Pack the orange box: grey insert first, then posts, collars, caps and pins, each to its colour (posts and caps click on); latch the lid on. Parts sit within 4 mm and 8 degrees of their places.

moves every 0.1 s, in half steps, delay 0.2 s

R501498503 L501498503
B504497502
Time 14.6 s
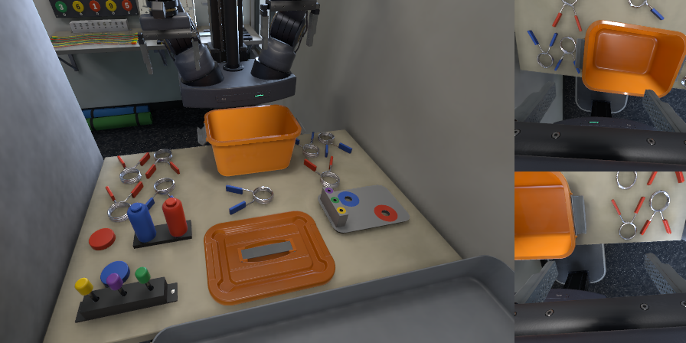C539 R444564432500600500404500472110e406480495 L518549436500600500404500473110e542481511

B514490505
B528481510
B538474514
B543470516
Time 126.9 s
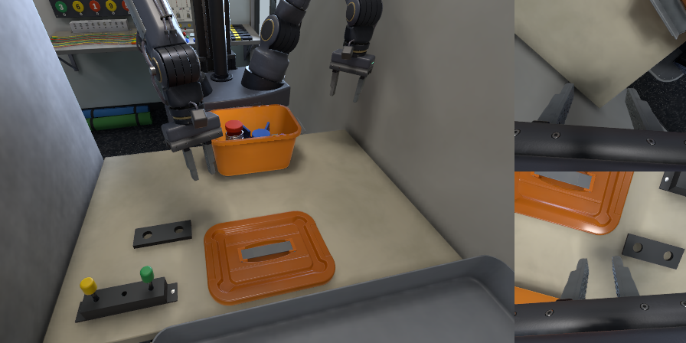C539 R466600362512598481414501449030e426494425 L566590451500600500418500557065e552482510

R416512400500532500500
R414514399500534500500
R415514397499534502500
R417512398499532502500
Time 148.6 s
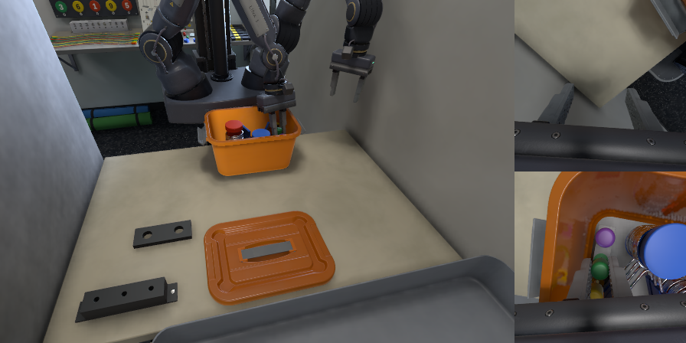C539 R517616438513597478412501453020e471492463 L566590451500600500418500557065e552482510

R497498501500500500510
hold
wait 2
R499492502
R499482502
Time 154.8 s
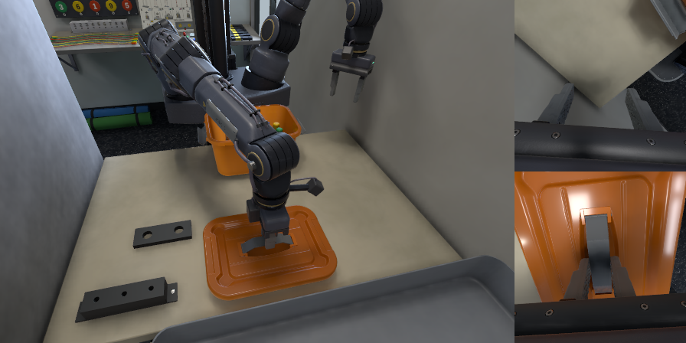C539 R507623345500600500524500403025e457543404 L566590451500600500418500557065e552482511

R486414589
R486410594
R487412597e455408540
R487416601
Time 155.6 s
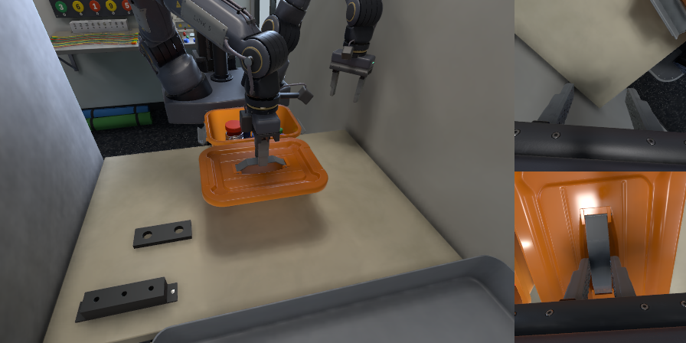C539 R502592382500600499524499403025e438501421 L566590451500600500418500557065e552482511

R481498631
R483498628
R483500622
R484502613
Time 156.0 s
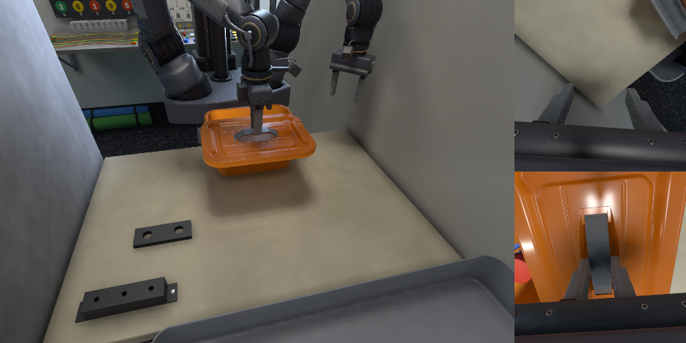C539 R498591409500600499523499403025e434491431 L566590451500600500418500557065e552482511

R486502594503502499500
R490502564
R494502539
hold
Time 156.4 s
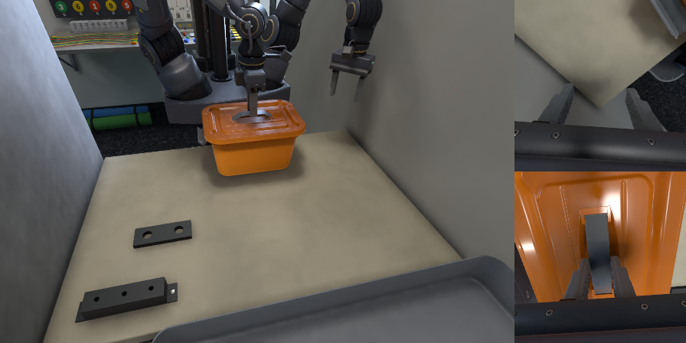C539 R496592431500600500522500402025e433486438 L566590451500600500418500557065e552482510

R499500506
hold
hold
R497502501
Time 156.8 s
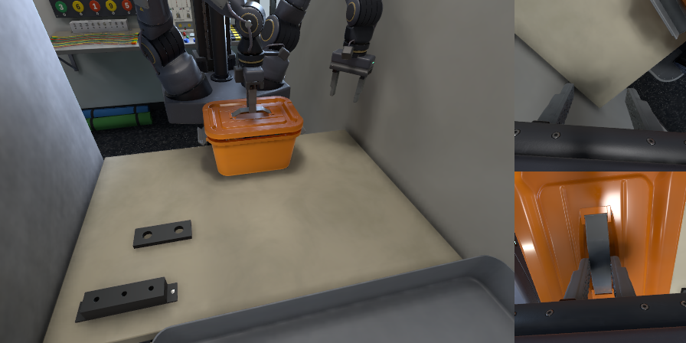C539 R495592434500600500522500402025e433486439 L566590451500600500418500557065e552482510

R497506501
R497512501
R497514501
R497514501
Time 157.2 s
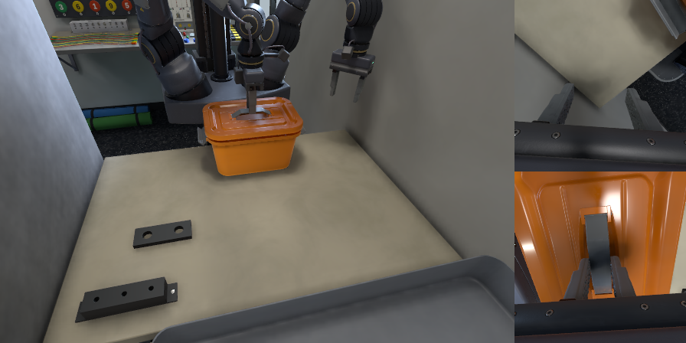C539 R495594434500600501522500402025e434486438 L566590451500600500418500557065e552482510

R497516501
R499518502
R499518502
R497516501
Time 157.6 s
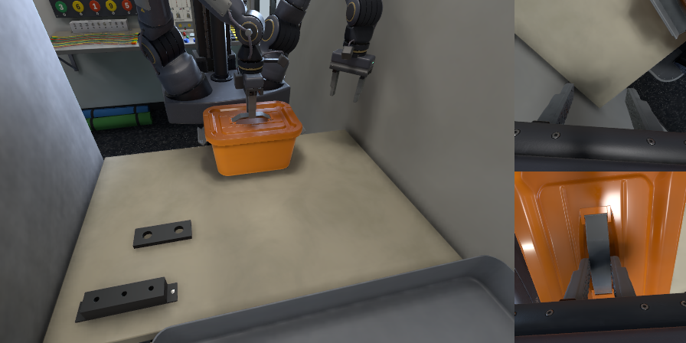C539 R495598434500600501522500402025e436487437 L566590451500600500418500557065e552482510

R497514501
R497512501
R499510502
R499506502
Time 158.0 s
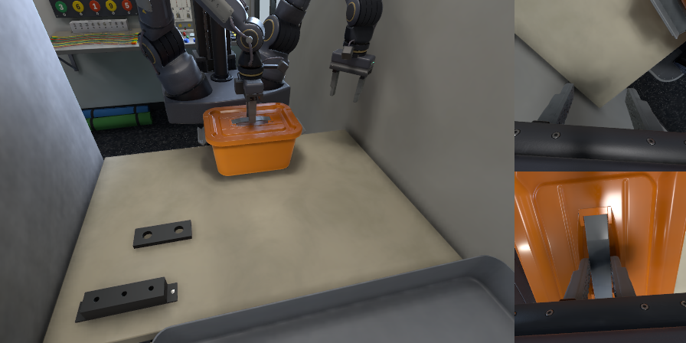C539 R495601434500600500522500402025e438488436 L566590451500600500418500557065e552482510

hold
hold
R497502501500500500513 L497498501500500500473
hold
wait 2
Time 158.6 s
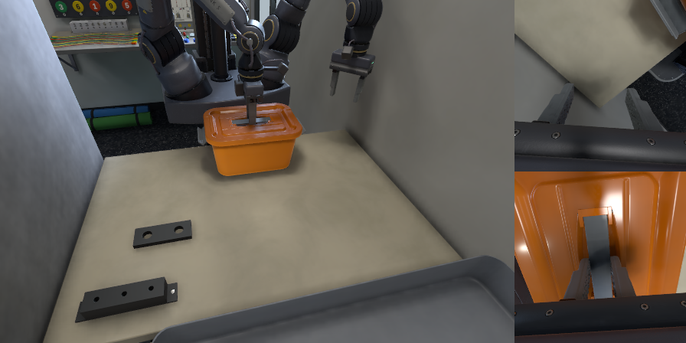C539 R495602434500600500522500402025e438489436 L566590451500600500418500557065e552482510

hold
R497502501
L493500501500504500500
L485504499500510500500
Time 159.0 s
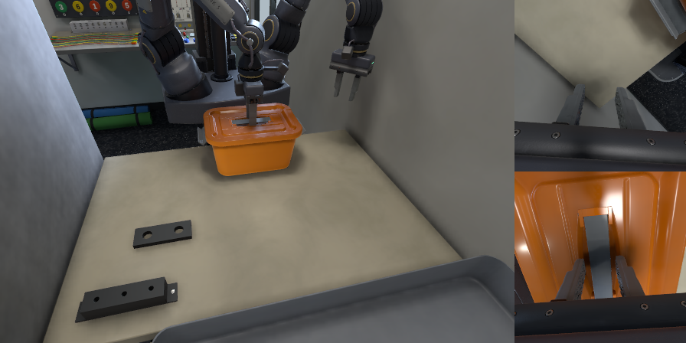C539 R495602434500600500522500402038e438489436 L566590451500600500418500557038e552482510

R497496501 L470510494500522500500
R497484501 L454516488498536499500
R481472497 L445518488498544499500
R449464490 L441518488500546500500
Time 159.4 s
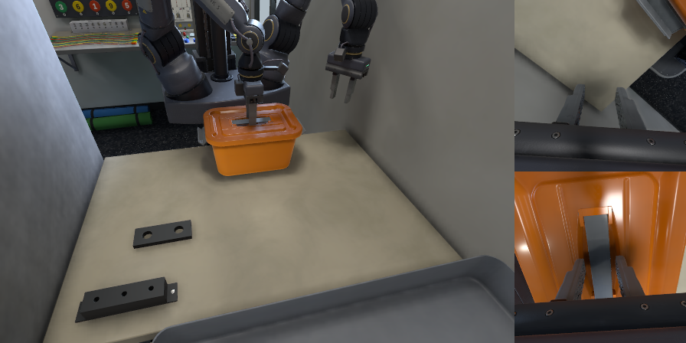C539 R495600434500600500522500402038e438488436 L561592449500600500428500569038e553482508

R412472483 L437520488500546500500
R385486475 L439520487500546500500
R369496472 L441528488500546500500
R367500471 L448536487500542500500
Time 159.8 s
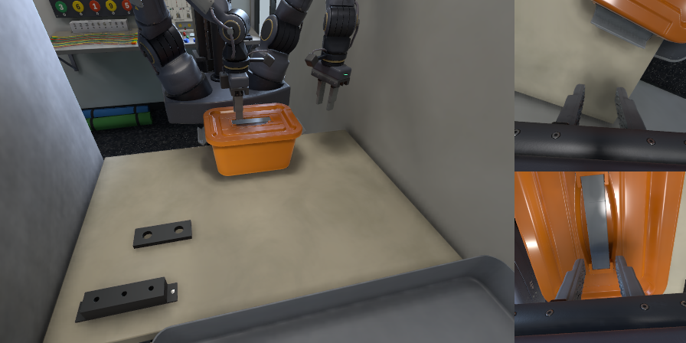C539 R479595430500600500522500402038e421484441 L548596446500600500456500590038e554484503

R378522475 L460552491500532500500
R401560479 L479566496498516499500
R435588487 L494572499
R469598495 L497568501
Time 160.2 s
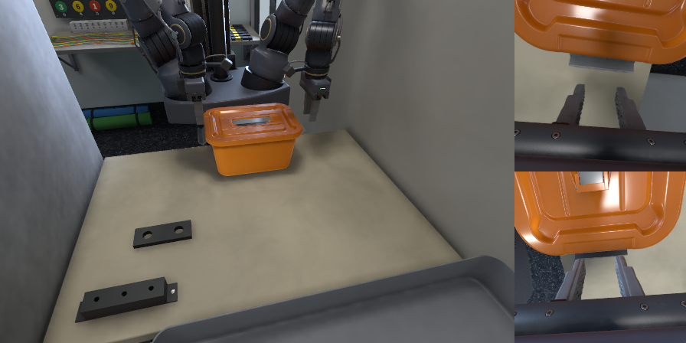C539 R454601425501600500522500402038e407483447 L540607444500600500477500597038e556487490

R491586500 L499554502500500500500
R501560503 L499534502
R501530503 L501516503
hold
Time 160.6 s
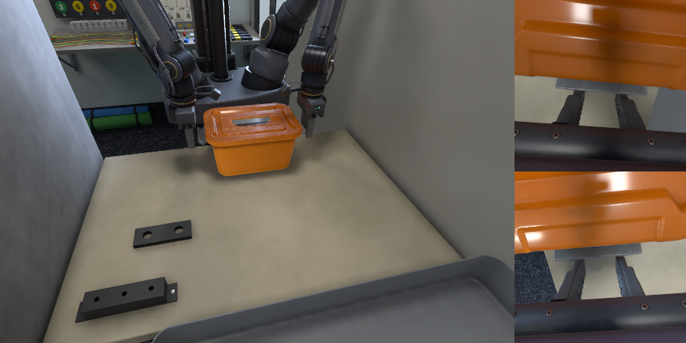C539 R450618424500600501522500402038e417489433 L540619444500600500478500598038e557492479

L499500502
hold
hold
R499500502
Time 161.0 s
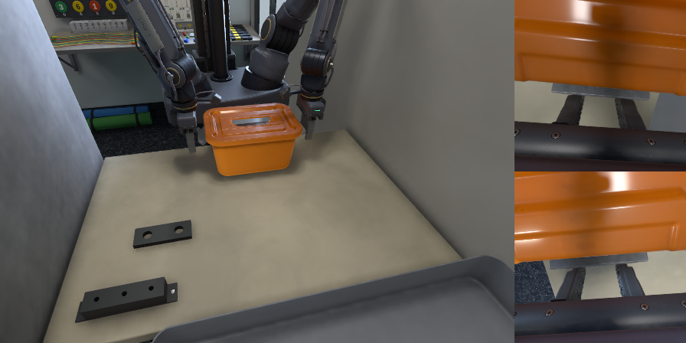C539 R450620424500600500522500402038e418490432 L540620444500600500478500597038e557493478

hold
L501498503
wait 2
L502500501
hold
L499500502
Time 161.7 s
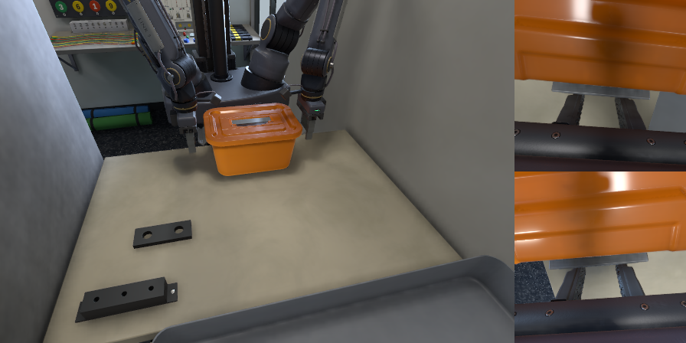C539 R450620424500600500522500402038e419490432 L540620444500600500478500597038e557493479

R502498501 L492500498
R503500499 L486500497
R503500499 L488492496
R502500501 L491482500
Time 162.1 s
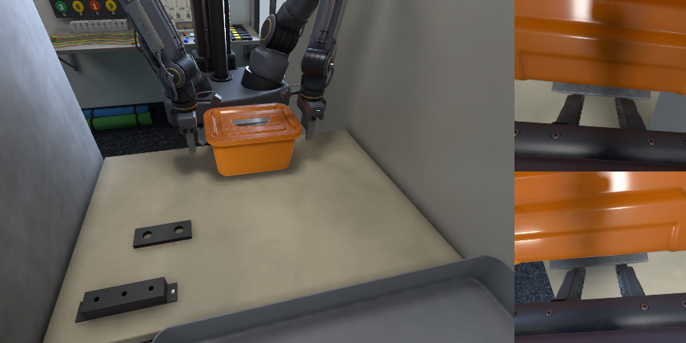C539 R450620424500600500522500402038e419490432 L539620444500600500478500597038e556493478

R504500502 L496472500
R504502502 L495468502
R504502502 L494468499499500502500
R504498502 L494468499
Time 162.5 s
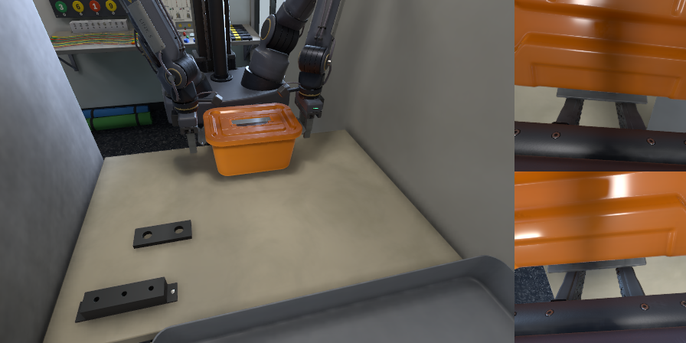C539 R451620424500600500522500402038e420490431 L538616443501600500478500597038e556491482

R505488503 L494470499
R504480504 L495472502
R503474504 L493476501
R505470503 L496482500
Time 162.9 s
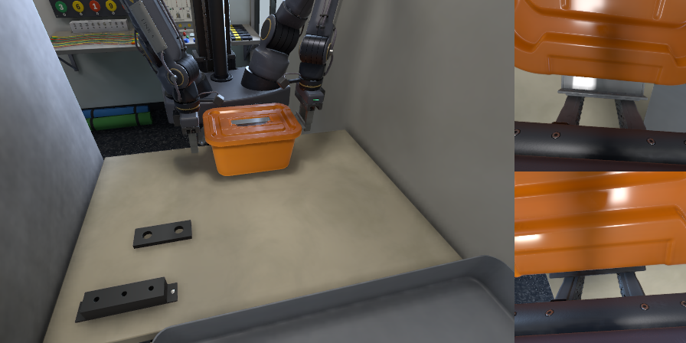C539 R452619424500600500522500402038e419489432 L537610443500600500478500597038e555488487

R508466502 L499488502
R505468503
R505470503 L501498503
R505472503
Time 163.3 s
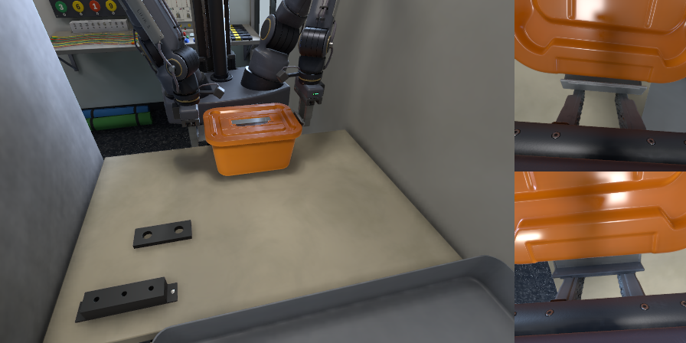C539 R453613424500600500522500402038e414487437 L536607443500600500478500597038e555487489

R505476503 L499496502
R504482502 L497496501
R505484503 L494494499
R509484505 L491492500
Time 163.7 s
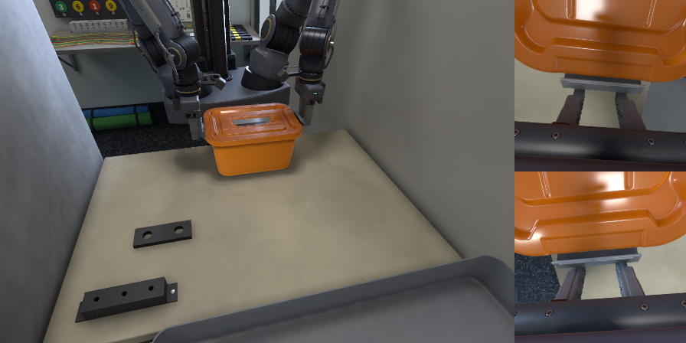C539 R454608424500600500522500402038e411485441 L537606443500600500478500597038e555487490

R512486506 L487490500
R513488505 L485490499
R515490505 L483490498
R518492505 L481492497
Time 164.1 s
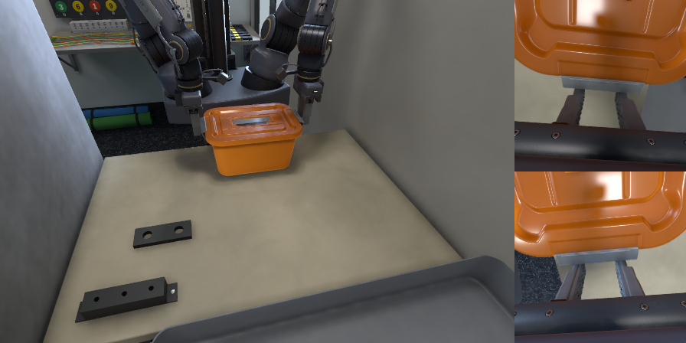C539 R456605425500600500522500402038e411484443 L535605443500600500478500597038e554487490

R520492505 L479492496
R521494504 L479494496
L478494495
R521496504
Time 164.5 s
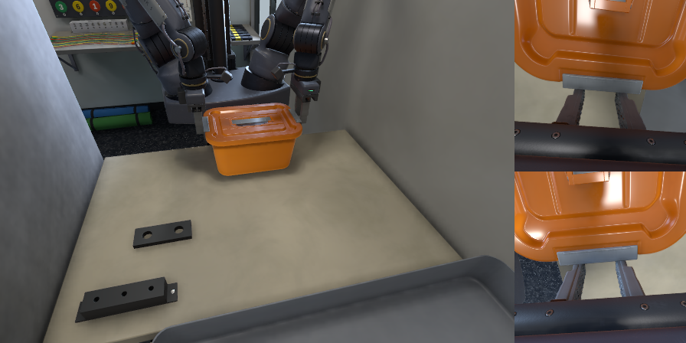C539 R457604425498600500522500402038e413484442 L533604442501600500478500597038e553486489

hold
hold
hold
R504494500501500494540 L496494498497500505540
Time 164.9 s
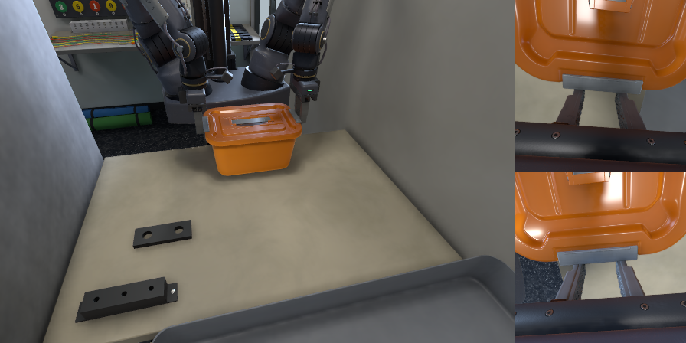C539 R457604425497600500522500403038e413484442 L533604443502600501478500598038e553486489

R488490496501500494540 L513490502497500505540
R476474495500500496540 L526474506498500504540
R469460495501502498540 L529458510501500503540
R475438496501502498540 L523438507500498500540
